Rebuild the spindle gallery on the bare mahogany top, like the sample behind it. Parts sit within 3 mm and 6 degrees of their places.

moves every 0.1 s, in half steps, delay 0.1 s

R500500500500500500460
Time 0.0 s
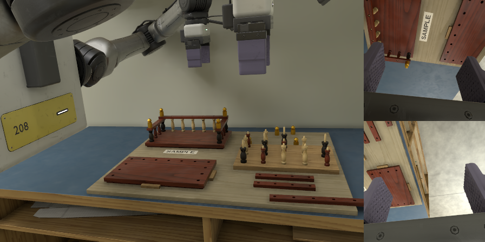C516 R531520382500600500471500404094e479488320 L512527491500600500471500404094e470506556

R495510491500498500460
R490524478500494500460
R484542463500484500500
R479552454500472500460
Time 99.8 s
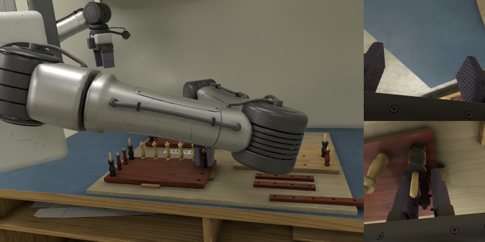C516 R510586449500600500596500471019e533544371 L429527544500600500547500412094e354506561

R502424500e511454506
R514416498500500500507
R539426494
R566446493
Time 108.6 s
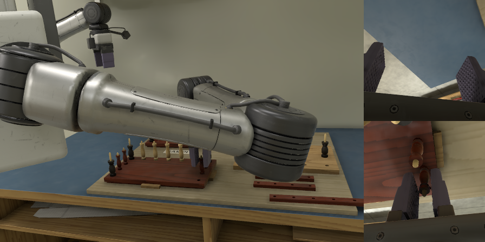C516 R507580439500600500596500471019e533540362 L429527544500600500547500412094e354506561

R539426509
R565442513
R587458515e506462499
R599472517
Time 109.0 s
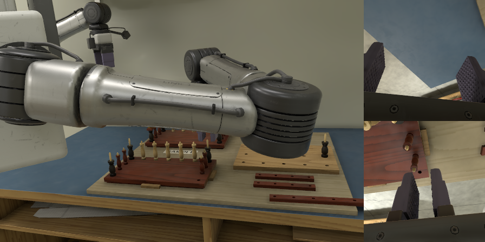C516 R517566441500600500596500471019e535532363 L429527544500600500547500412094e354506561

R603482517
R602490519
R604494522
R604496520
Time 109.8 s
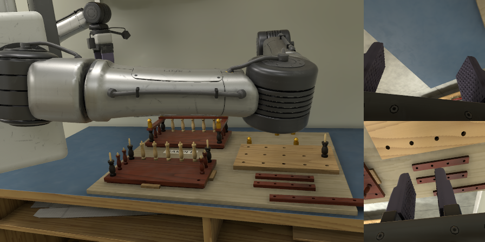C516 R560562449499600500596501471028e536527373 L429527544500600500547500412094e354506561

R604506520e497482564
R602510519e493484576
R598516521e485488587
R576524517
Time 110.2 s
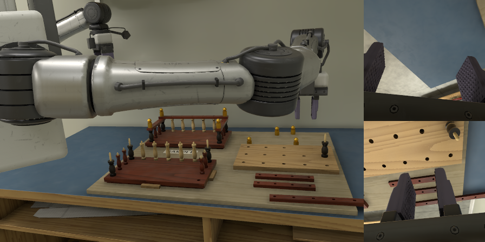C516 R581563453499600500596501471028e534523389 L429527544500600500547500412094e354506561

R547532510
R522538504
R506544501
R500536500
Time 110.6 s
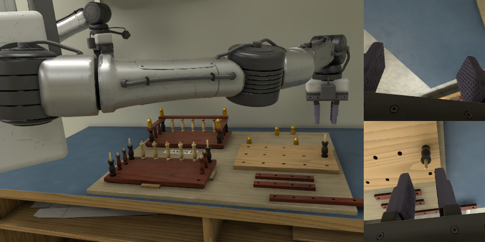C516 R590569454500600500596500471028e532525397 L429527544500600500547500412094e354506561

R500520502
hold
hold
hold
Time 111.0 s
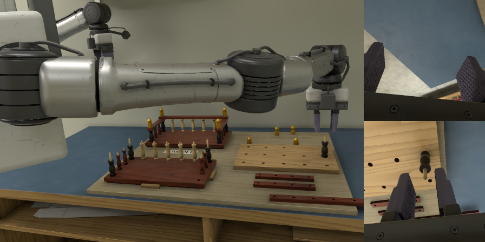C516 R590573455500600500596500471028e532527397 L429527544500600500547500412094e354506561

R500516498
R500534498
R500556498
R500564500
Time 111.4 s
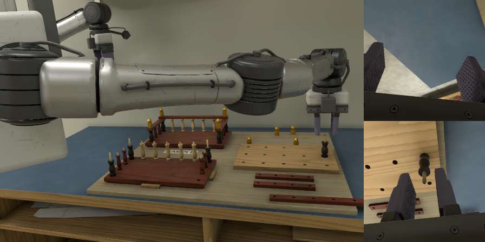C516 R590578454500600500596500471028e532530398 L429527544500600500547500412094e354506561

R500556500
R500536500
R500518500
hold
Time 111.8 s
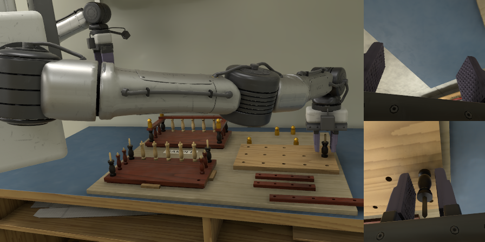C516 R590588454500600500596500471028e530534399 L429527544500600500547500412094e354506561

hold
R500498500500500500472
hold
hold
hold
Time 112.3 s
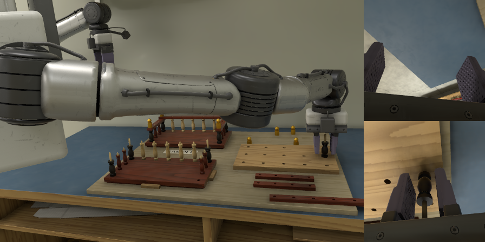C516 R590588454500600500596500471023e530534399 L429527544500600500547500412094e354506561

hold
hold
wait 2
R500484500
R500468500
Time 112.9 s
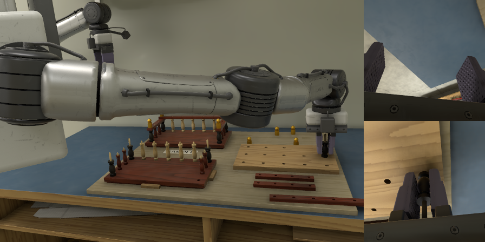C516 R590588454500600500596500471015e531534399 L429527544500600500547500412094e354506561

R496458499
R485460495e514482468
R460466487e519488434
R432474480
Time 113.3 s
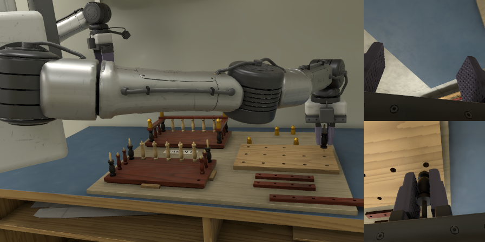C516 R588579454500600500596500471015e533530391 L429527544500600500547500412094e353506561

R411482473
R397486471
R392490470
R390492469e500506427
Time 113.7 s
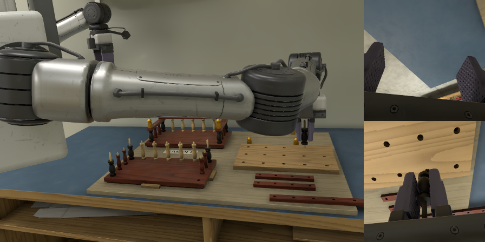C516 R569575448501600500596499471015e535533372 L429527544500600500547500412094e353506561

R390494469
R390496469
R389498471
R389498471
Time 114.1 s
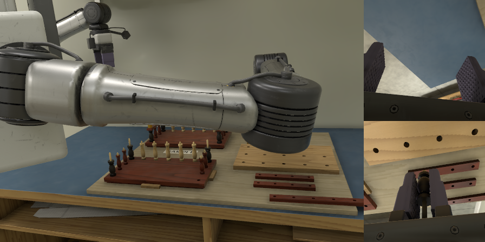C516 R547574442501600500596499471015e534534360 L429527544500600500547500412094e354506561

R389498471
R390500469e495506471
R390502469e495506481
R389506471e496512489
